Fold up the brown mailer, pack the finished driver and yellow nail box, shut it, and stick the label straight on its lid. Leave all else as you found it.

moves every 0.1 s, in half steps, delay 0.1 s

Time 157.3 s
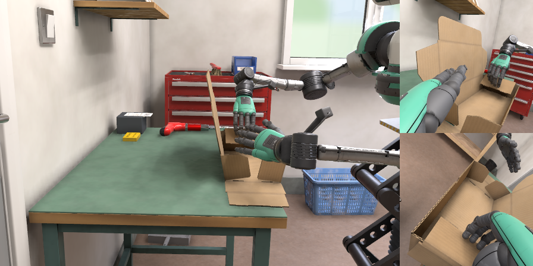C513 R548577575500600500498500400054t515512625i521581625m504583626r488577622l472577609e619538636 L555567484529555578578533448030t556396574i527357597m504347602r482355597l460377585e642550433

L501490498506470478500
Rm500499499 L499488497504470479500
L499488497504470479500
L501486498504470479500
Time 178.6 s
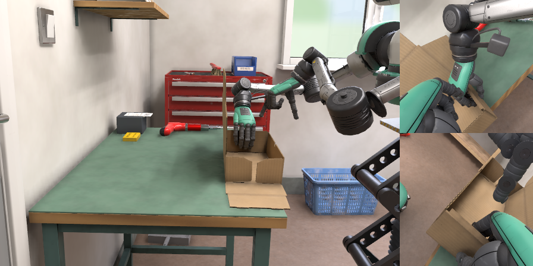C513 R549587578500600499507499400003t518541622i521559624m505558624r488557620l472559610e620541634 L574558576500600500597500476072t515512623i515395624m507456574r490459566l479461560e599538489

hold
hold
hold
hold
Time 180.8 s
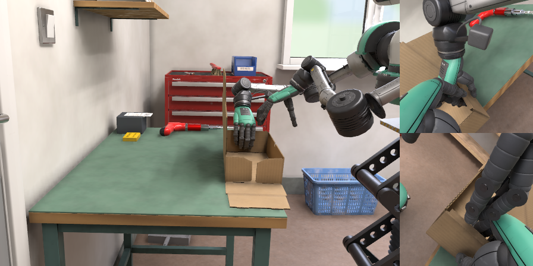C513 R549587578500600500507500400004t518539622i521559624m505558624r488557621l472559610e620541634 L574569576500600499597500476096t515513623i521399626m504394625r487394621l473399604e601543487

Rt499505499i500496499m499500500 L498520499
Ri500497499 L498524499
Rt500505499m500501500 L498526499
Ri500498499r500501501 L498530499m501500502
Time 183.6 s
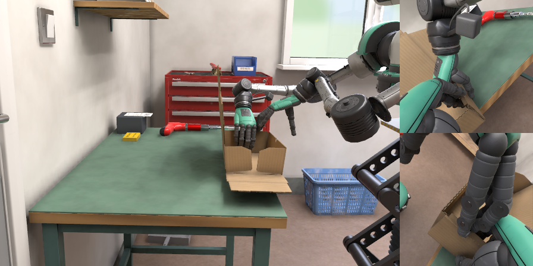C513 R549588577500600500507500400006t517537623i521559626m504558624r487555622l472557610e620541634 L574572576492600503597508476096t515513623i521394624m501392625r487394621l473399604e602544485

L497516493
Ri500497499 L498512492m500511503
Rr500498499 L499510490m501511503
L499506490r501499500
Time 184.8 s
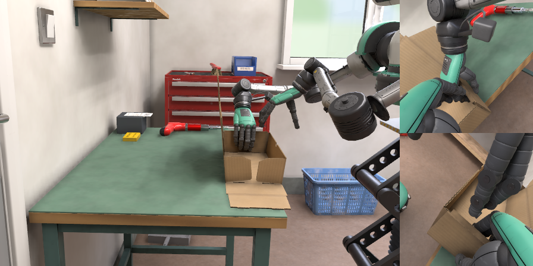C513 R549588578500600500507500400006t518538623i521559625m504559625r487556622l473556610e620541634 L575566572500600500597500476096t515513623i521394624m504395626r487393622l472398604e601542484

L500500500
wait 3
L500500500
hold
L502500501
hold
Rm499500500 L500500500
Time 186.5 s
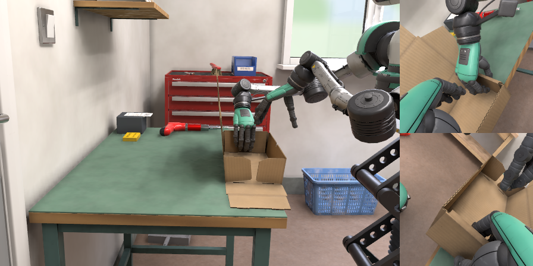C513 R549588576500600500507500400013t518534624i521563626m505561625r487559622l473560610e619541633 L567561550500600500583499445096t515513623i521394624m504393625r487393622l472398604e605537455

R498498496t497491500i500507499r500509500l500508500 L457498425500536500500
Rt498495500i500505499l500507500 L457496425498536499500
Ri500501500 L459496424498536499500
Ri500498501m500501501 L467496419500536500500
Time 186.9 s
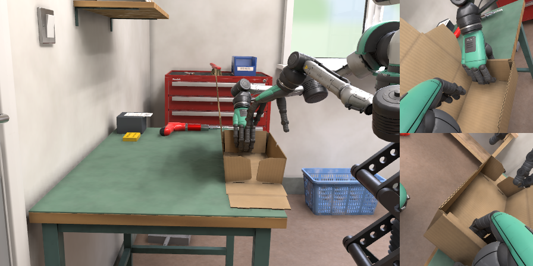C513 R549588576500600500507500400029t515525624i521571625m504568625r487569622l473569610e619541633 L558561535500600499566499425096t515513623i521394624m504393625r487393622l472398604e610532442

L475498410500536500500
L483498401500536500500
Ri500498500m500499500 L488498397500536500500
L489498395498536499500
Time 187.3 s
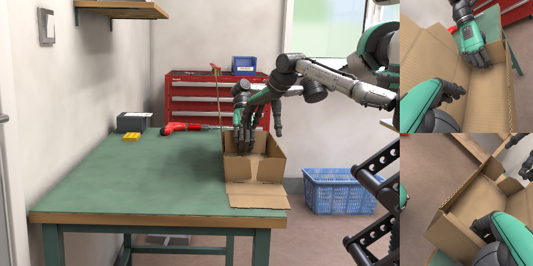C513 R548588576500600500507500400029t515525624i521570626m504569626r487569622l473571610e619541633 L553560516500600499545499411096t515513623i521394624m504393625r487393622l472398604e618527431

Ri500498499 L490498396498536499500
Ri500498499 L490498396498536499500
L492498402498534499500
L495498439498522499500
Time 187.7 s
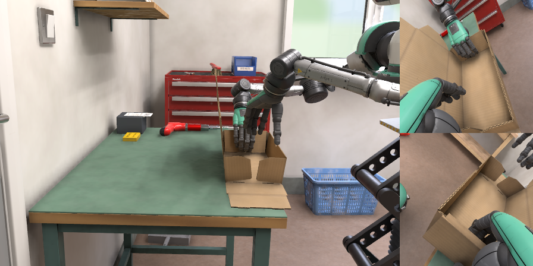C513 R548588576500600500507500400028t515525624i521568625m504568626r487569622l473571610e619541633 L551560494500600499521499402096t515513623i521394624m504393625r487393622l472398604e623524426

L498500476
hold
hold
hold
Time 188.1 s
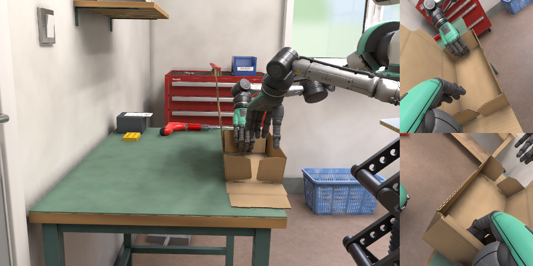C513 R549588576500600500507500400028t515525624i521568625m504568626r487569622l473571610e619541633 L551560488500600498514498401096t515513623i521394624m504393625r487393622l472398604e623524426

Ri500499500
Lt505497501i501498499
Lt534476502i502491496m500492499r500497499l499497498
Ri500500501 Lt557446489i503475486m500481495r499488495l497494496
Lt552420469i505465476m500467487r497476488l493487491
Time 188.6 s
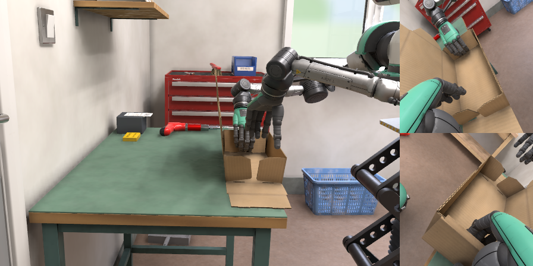C513 R549588576500600500507500400028t515525624i521568625m504568626r487569622l473571610e619541633 L551560489500600498514498401096t537500625i522391623m504389625r487391621l472398604e623524426

Lt515412454i504472477m501467483r496473484l490482485
Lt487435462i503484484m501478485r497476482l491484485
Lt478466480i501495494m500489491l494491491
Ri500499499 Lt488489495m500494494r499493493
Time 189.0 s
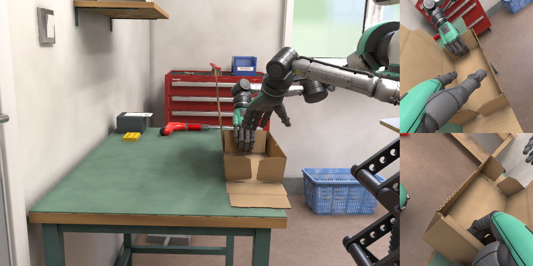C513 R549588576500600500507500400028t515525624i521568626m504568626r487569622l473571610e619541633 L551560489500600498514498401034t567404578i526358600m504352607r483359602l463382591e623524426

Lt492495498i500498497m500496496l498497496
L499508502508502495500i500499499l499498497
L498522503521504489500i500499499m500499499l499498497e497510505
L496534502528506484500i500499498
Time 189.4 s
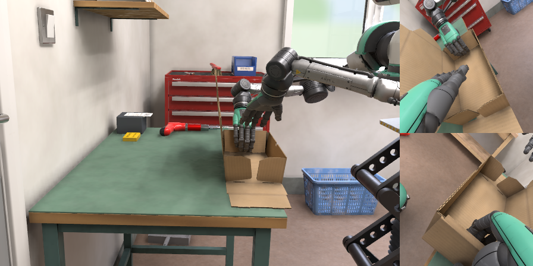C513 R549588576500600500507500400028t515525624i521569625m504568626r487569622l473571610e619541633 L551561489502600502513501401029t556396575i526359600m504347602r482355598l461380589e623525427

L497536501531506484500t501500500i500498497
Rt499500501 L498536503531506484500
L498538503529506483500
L499538506529508483500t499500500
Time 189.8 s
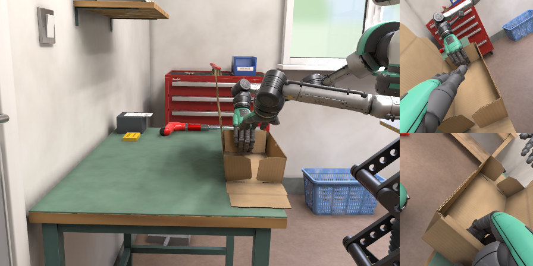C513 R549588576500600500507500400029t515525624i521568625m504568626r487569622l473571610e619541633 L551568490514596523511522403029t557397574i526360601m504347602r482355598l460380588e621531431

Rt500501500 L497538505531508484500t498499500
L497540505531506484500
L498542503529506483500t500499500
L498548503520504486500t500500499
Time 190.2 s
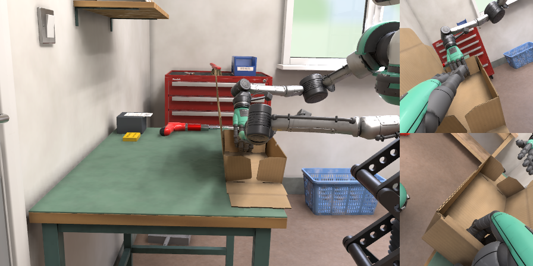C513 R548588576500600500507500400028t515525625i521568625m504568626r487569622l473571610e619541633 L551576492527586543510542410028t556396574i526360601m504347602r482355598l460380588e617538439

L499556502509502494500t501500500
L504554500t499500500
Rt500501499 L512540500
Ri501498500 L514524499l500498498
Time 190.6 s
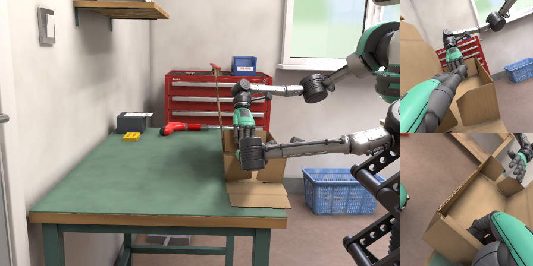C513 R548588576500600500507500400028t515525625i521569625m504568626r487569622l473571610e619541633 L551586493532581549510548413029t557397574i526360601m504347602r482355598l461378587e615541444

L517522499498500499500t498499500l498499499
L514516499l497500499
L507510500l497500499
Rt501501500i499499500 Ll497502501
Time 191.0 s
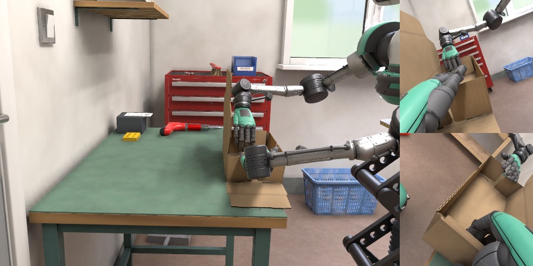C513 R549588576500600500507500400028t515525624i522568626m504568626r487569622l473571610e619541633 L554588493530582549509549413028t555396574i526359601m504347602r482355598l461375582e617542442

Ll498502502
Ll498503502
Rt500499500m500494499r500494500l500495500 Ll498503503
R499498502 Ll498504503
Rm500494500r500494500l500495500 Ll497503502
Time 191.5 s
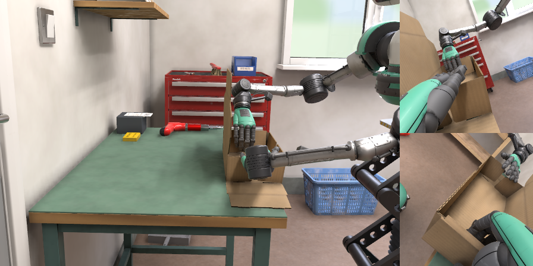C513 R549588576500600500507500400027t515524624i521568626m504565625r487565622l473567610e619541633 L554588493530582550509549413028t555396574i526359601m504347602r482355598l460375583e617542442

R500498504t500507499i500495499m500499499r500496500l500496500 Ll497503501
R499498506500498500500t502522494i500488497m501496498 Ll497502500
R499498506t503533487i499482494m501492496 Ll498502500
R498498503t504531486i499482493m500492496 Ll498501499
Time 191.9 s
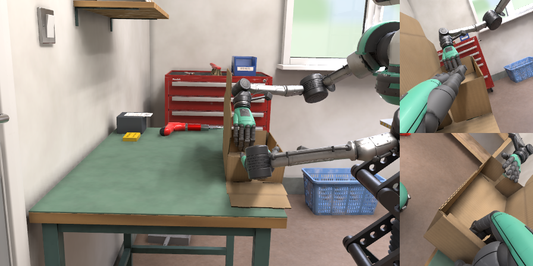C513 R549588578500600500508500400012t516535622i521562625m504561624r487561622l473563610e619541633 L554588493530582550509549413028t555396574i526359601m504347602r482355598l460375583e617542442

R500496500t503528488i499482493m500491497r500498500l500498500 Ll498501499
R498496499t503521491i500483493r500497500l500497500 Ll498500498
R500496500i500482493m501492498r500497500l500496500 Ll498501498
R499498502t503522490i499480493m500491497r500496499l500496500 Ll498500498
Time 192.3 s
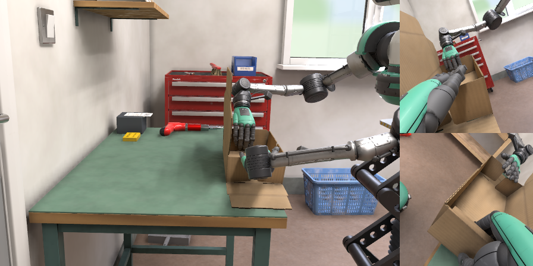C513 R549587578500600500508500400003t516540621i522559624m504558624r487558622l473560610e619541634 L554589493530582549510549413028t555396574i526359601m504347602r482355598l459374581e618543442

Rt503523489m500490496 Ll498500498
Rt503524489i497479492m500490496r500497500l500497500 Ll498501499
Rt503526488i497479491m501489496r501495498l500497500 Ll499503502
Ll500502502
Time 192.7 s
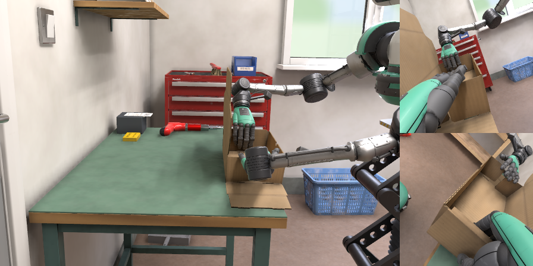C513 R548587578500600500508500400003t515539622i519558625m504557624r487556622l473556610e619541634 L554589493531582548510548413028t555396574i526359601m504347602r482355598l458375579e617543442

Rt505527487i501479491r501494498 Ll500502503
Rt505528486r501496499 Ll500502503
Ll500502504
Ll501502504
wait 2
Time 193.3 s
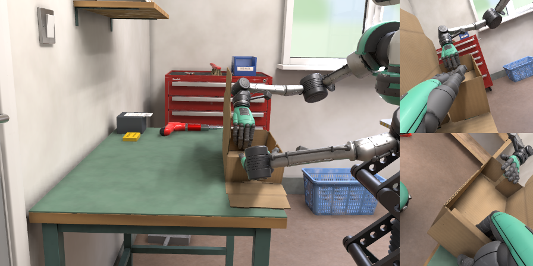C513 R548587578500600500508500400003t515539622i517557625m504556625r488555622l473555610e619541634 L554589493531582549510548413028t555396574i526359600m504347602r482355598l459375581e617542442

R499502502 L503484499l500503504
R499506502 L503466499496500500500e505484480
R502506501 L501454503488496504500l501503504e513476466
L503450507480494509500l501500501e521472457
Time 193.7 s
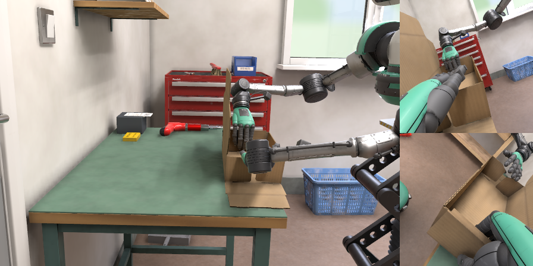C513 R548588578501600500508500400003t515539622i517557625m504556625r488555622l473555610e619541634 L554584493530584545510545411028t555396574i526359600m504347602r482355598l460378586e619540439

L506450509474490512500
R500500500 L504448509469490516500l500499499
L504448509469490516500
L504448509469488516500
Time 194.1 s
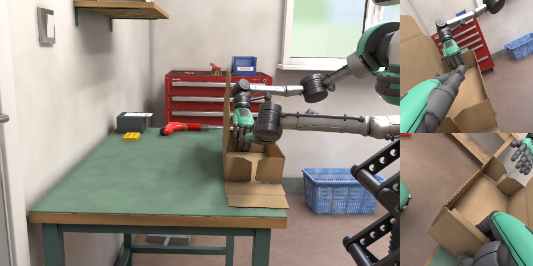C513 R549588578500600500508500400003t515539622i517557625m504556625r488555622l473555610e619541634 L554574494518594528513526404028t555396574i526359600m504347602r482355598l460378585e623533430

Rt504528486i503479490m500490494 L505450510469488516500
L505450510469490516500
L504452509469490516500
Rt502528486i499481491m501491495 L504454509472490516500
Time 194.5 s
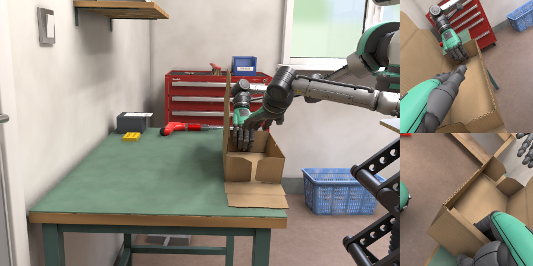C513 R548588578500600500508500400003t516538622i521557625m503556624r488554622l473555610e619541634 L555564495505600506519505402028t555396574i526359600m504347602r482355598l460378585e625526426

L502470508482494510500
hold
Ri502479490m501490495
L501500498500500500500
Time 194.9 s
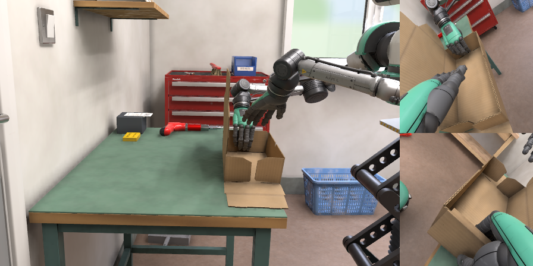C513 R549588578500600500508500400003t515538622i518557625m504556624r488554622l473555610e619541634 L555560496500600498522498402028t555396574i526359600m504347602r482355598l460378585e624524425

hold
Rt501528487i498482492r500497499
L500500500
hold
Lt503502501i500499498
Lt519519512i499507507m500506506r500502502
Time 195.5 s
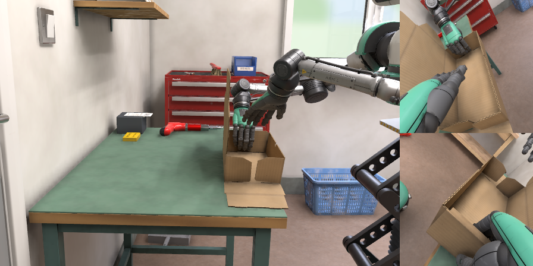C513 R549588578500600500508500400003t516538623i521557625m504556624r488554622l473555610e620541634 L555560495500600498522498402028t555396574i526359600m504347602r482355598l460378585e624524425

Lt521548530i497519516m500521516r502511510l502503504
Lt500576544i496527519m500530519r503521517l505506507
Lt457589539i496525515m500537516r504526517l508511512
Lt446570521m500526508r503519511l509513512
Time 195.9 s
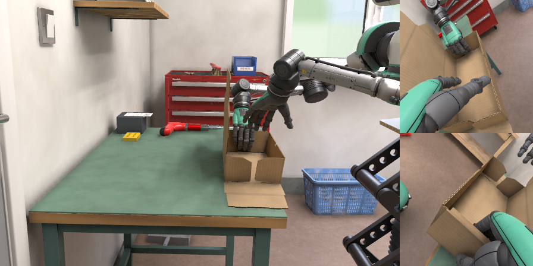C513 R549588578500600500508500400003t516538623i521557625m504556624r488554622l473555610e619541634 L555560495500600498522498402062t571455612i523382619m504373620r485371611l464382591e624524425

Lt459541504m500515503r502517507l506510508
Lt482519497
Lt489507498i500499500l502503502
L509498517500492500500t493503499r500502501
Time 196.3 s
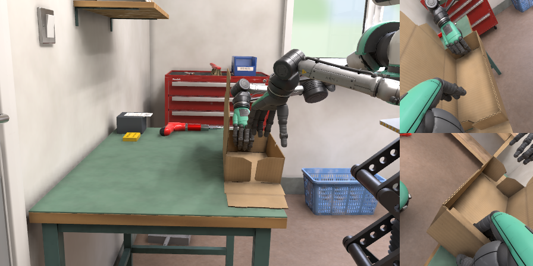C513 R549588578500600500508500400003t516538623i521557625m504556624r488554622l473555610e619541634 L555560495500600498522498402096t521511624i521395625m504393625r487392621l471394601e624524425

L522498548500476500500
L534498572500464500500l500501501
L538498579500460500500e496500502
Rt500527487i499481491 L538498579500460500500
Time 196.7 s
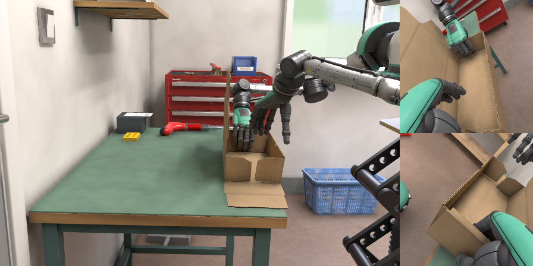C513 R549588578500600500508500400003t516538623i521557625m504556624r488554622l473555610e619541634 L559560506501600498539498408096t515512623i521394624m504393625r487393622l472395602e624524425

L538498579500462500500
Ri500480491r500496498 L538500579501462498500
Ri503478490 L537500578502460501500
Ri501480490 L538500579502460501500
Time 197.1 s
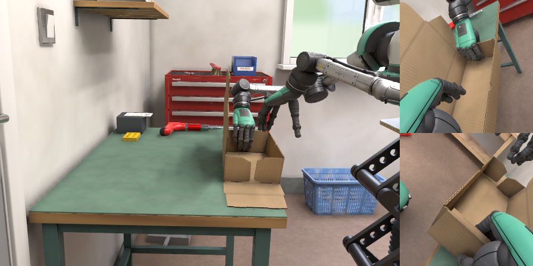C513 R548588578500600500508500400003t516538623i522557625m504555624r487554621l473555610e619541634 L567560522502600498563497422096t515512623i521394624m504393625r487393622l472396602e618528431

Rt499528487i497483492r500498499 L538502584502460501500
Ri501480491 L538504588500460500500
Ri502479490 L536508592500460500500
Ri501480491 L536510592501460503500
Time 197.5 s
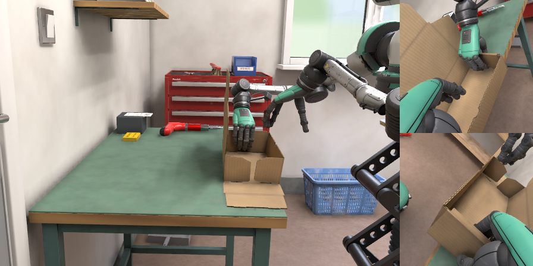C513 R549588578500600500508500400003t515538623i517557625m504555624r487554621l473555610e619541634 L575561539502600499582498443096t515512623i521394624m504393625r487393622l472396602e608536448

L536510592501462503500
L537510593500462500500e468522623
Ri503478489 L537510593500460500500e475512627
L537514590501462503500e476494621
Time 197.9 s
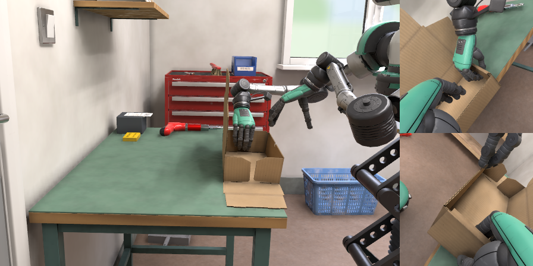C513 R549588578500600500508500400003t514538623i516557624m503555624r487554621l473555610e619541634 L582563558501600500595499469096t515512623i521394624m504393625r487393622l472396602e601541473

Rt501527487i502479490 L534520583501466503500e487492611
Ri499482492 L521542562500474500500e503506576
L505576531e517522526
Rt499527487i500481491 L497580505e516524493
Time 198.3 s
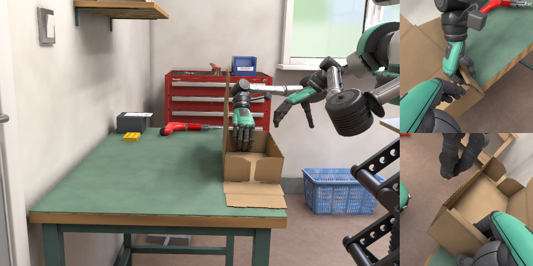C513 R548588578500600500508500400003t515538623i519557625m504555624r487554621l473555610e619541634 L588570574500600500600500490096t515512623i521394624m504393625r487393622l472396602e601542489

Ri501479490 L498546496502500501500
Ri500481491
Ri497485493
hold
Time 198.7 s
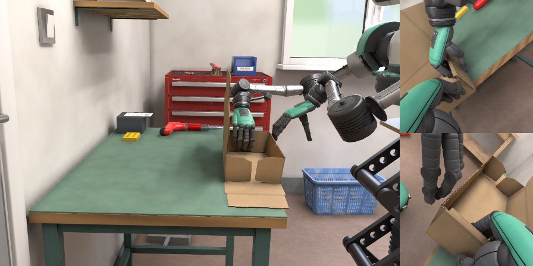C513 R548588578500600500508500400003t517537623i527556625m504555624r487554621l473555610e620541634 L587578574500600500600500491096t515512623i521394624m504393625r487393622l472396602e602544487

Rt498529486i494489495 L495502501
Ri496486494 L484506500500502500500
L478508501
Rt500528487i497484493 L479504499500502500500
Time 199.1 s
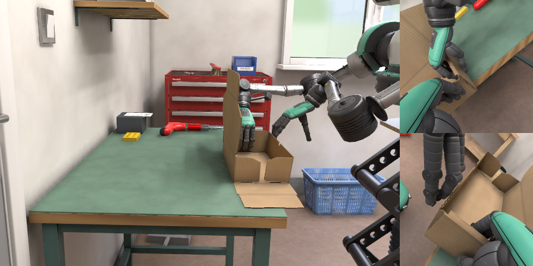C513 R548588578500600500508500400003t515538623i522556625m504556624r486555622l473555610e619541634 L586579574500600500599500490096t515512623i521394624m504396626r487393622l472396602e602544487

L484500500m499496499
Ri498483492 L486500501
Rt502528487i500482492 L484500500m500495499
L484500500m500494498
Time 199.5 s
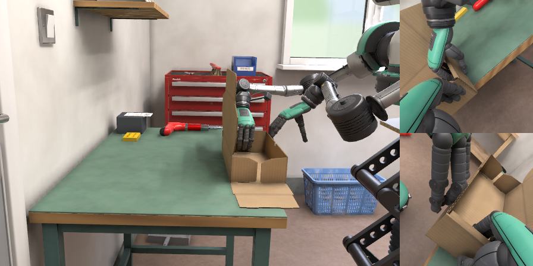C513 R548588578500600500508500400003t513538623i519556625m503556624r486555622l473555610e619541634 L583579574500600500599500489096t515512623i521394624m503397626r487393622l472396602e602544487

L487500499m501493498
Ri498484493 Lm501491498
Lm501489498
Lm501488497r500497499
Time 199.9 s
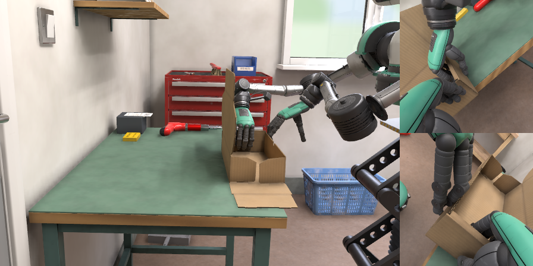C513 R548588578500600500507500400003t514537623i524556625m504555624r486555622l473555610e619541633 L582579574499600500599501489096t515512623i521394624m504399626r488395622l472396602e602544487

Lm501487497
L499500502499498497500m501487497
Rt503529486i496485493r501496498 L513496510499492497500m501486496r500497499
L518470513499490497500m501487496
L511430509500494500500m501490497r500501500e488478528
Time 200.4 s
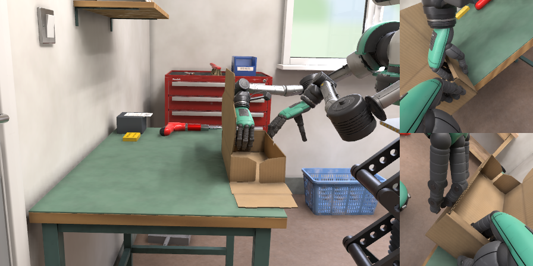C513 R548588578500600500508500400003t514538623i521556625m504556624r487555621l473555610e619541634 L584577576500600500600500494096t515512623i521394624m504389624r488392621l472396602e602544490

Rt504528487i498483492 L481422505500506500500m500495499e479464511
L439450508500520500500m500505502e477464491
Ri500482492 L427486509500524500500m499509503
Ri501481492 L445512506500516500500m499509502
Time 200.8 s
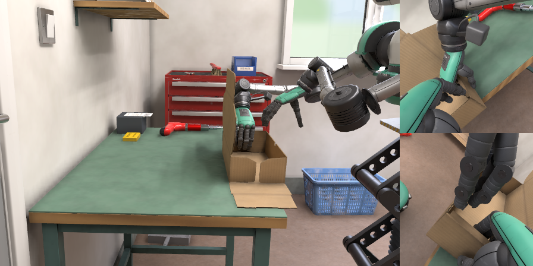C513 R549588578500600500508500400003t514538623i520556624m504555624r487555621l473555610e619541634 L575566577500600500599500484096t515512623i521394624m504389624r488393621l472396602e598538490

L473518502500508500500
Ri496485493r501497499
hold
L500502500
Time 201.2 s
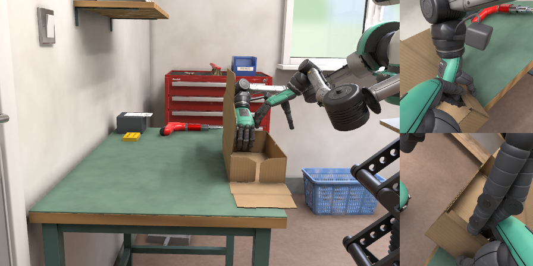C513 R548588578500600500508500400003t515537623i522556625m504555624r487555621l473555610e619541634 L572569578500600500598500481096t515512623i521394624m504394625r488394621l472396602e598538489

Ri498483492
L502504501
L505508503m500499500
L507512504r500499500
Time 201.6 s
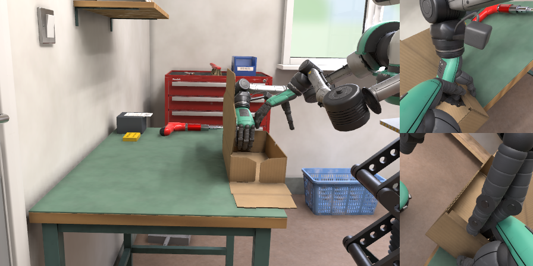C513 R548588578501600500508500400003t515537623i521556625m504555624r487555621l473555610e619541634 L572570578500600500598500481096t515512623i521394624m504394625r488393621l472396602e598538489

R500504500 L503512502
L502510501
R500506500 L500512500
R500508500 L500514500m501501501
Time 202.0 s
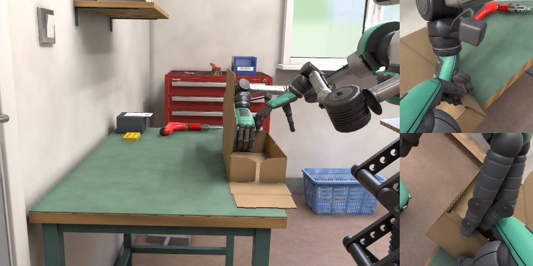C513 R549588578500600500508500400003t515537623i521556625m504555624r487554621l473555610e619541633 L573571578499600500598501481096t515512623i521394624m503393624r488393621l472396602e599539489

L498516499
R500510500 L498520499
L498522499
R500512500 L498526499m502502502
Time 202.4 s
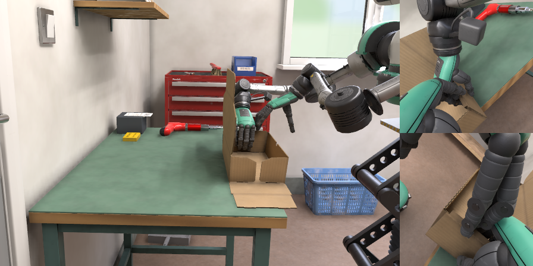C513 R549588578500600500508500400003t514537623i521556625m504555624r487554621l473555610e619541633 L573571578496600501598504481096t515512623i521394624m503393624r488393621l472396602e599539489

R498514499 L497528501
L498528499
L497528498m502502503
Rt504529486
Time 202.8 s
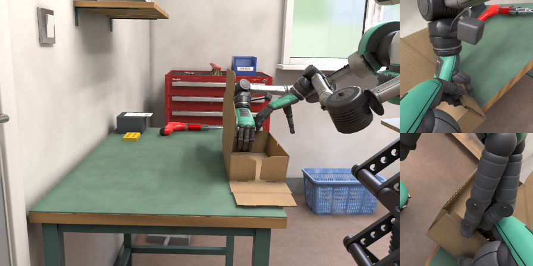C513 R549588578500600500508500400003t514537623i521556625m504555624r487554621l473555610e619541633 L573572578495600501598506481096t515512623i521394624m503393624r488393621l472396602e599539489

hold
Lm502503503
hold
L498520499m503503504
R500510500 L500506500499500490500
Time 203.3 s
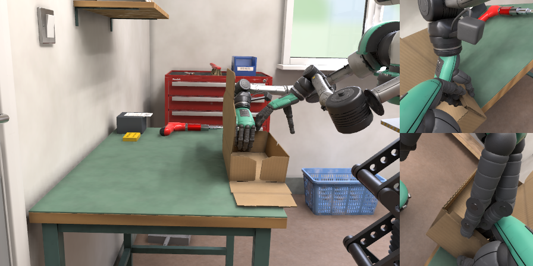C513 R549588578500600500508500400003t514537623i521556625m504555624r487555621l473555610e619541633 L573572578494600501598506482096t515512623i521394624m503393624r488393621l472396602e599539489

L502494501499500495500
R500508500 L503484502499500497500
L505480503501502498500m502503500
Lm499499498
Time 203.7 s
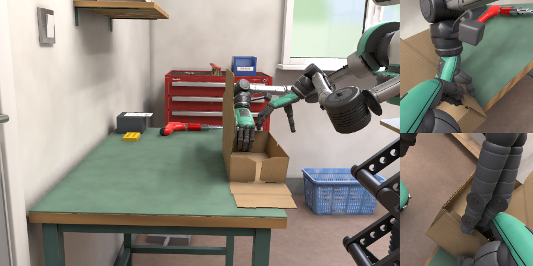C513 R548588578500600500508500400003t515538623i521556625m504555624r487555621l473555610e619541634 L574569579494600501598506482096t515512623i521394624m506395628r488393621l472396602e599539489

L500496500500500500500m498498497
Lm498498498
hold
L498498499501502498500t500495501i500509501m499505500r500506500l501504502e496492495
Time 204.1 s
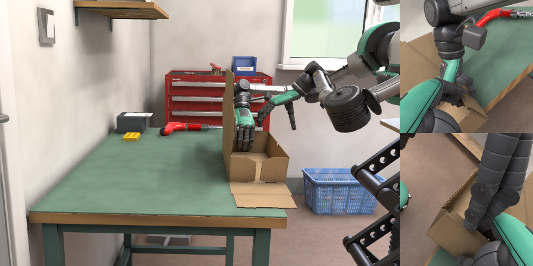C513 R548588578500600500508500400003t515538623i521556625m504555624r487555621l473555610e620541634 L574568579494600501598506482096t515512623i521394624m504394625r488393621l472396602e599539489

Rt505528487i499482492m501490495 L498494496499508497500t500489501i500515501m500511500r500512500l501508504
L499496495500510500500t500488501i500514501m500512500r500512500l501508504
L500500496501510505500t500487500i500512500m500512500r500512500l500506503
L501504498504508509500t500488500i500512500m500512500r500512500l500507503
